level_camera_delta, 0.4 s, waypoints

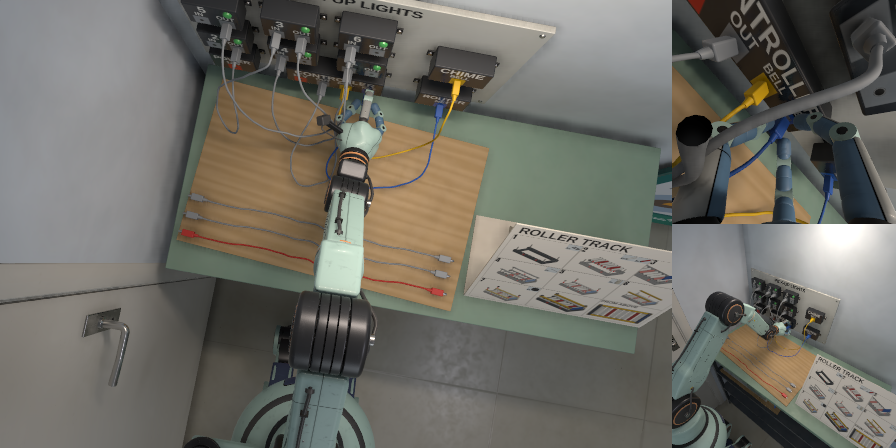R 89 1034 343, 19 44 88, 90 -43 2, 27, tips 0 -21 146, 18 11 147, -19 11 147. Base. Camera 2015, 2 100 8, 100 -2 0

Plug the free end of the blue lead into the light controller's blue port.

R497503488492495493501t500500500i501500501m500500500 B500500500
